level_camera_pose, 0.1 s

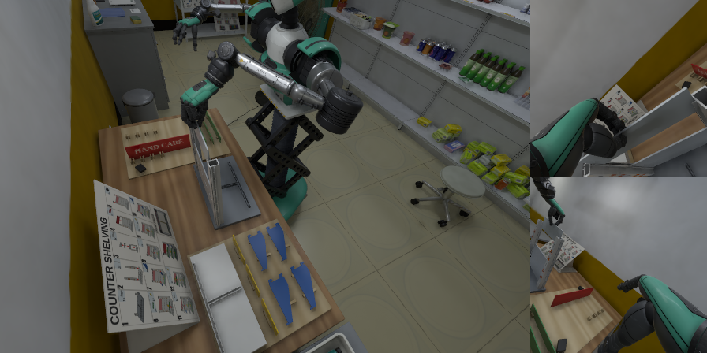R -328 491 1224, -14 85 -50, -51 -50 -70, 96, tips 15 -12 123, 23 102 126, 7 106 126, -10 40 67, -21 39 60. L -171 476 619, -2 98 -18, 88 10 47, 0, tips 15 -38 124, 24 -51 125, 6 -53 125, -10 -43 56, -22 -42 51. Base. Camera 1582, 7 75 66, 100 -9 0
R418623556486585450449450430096t500500500i500500500m500500500r500500500l500500500 L457619405498598482588510547000t500500500i500500500m500500500r500500500l500500500 B500500500

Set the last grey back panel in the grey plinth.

Ri500504498 L457630405498598482588510547000t504483494i497510496m499507496r500501500l501500501
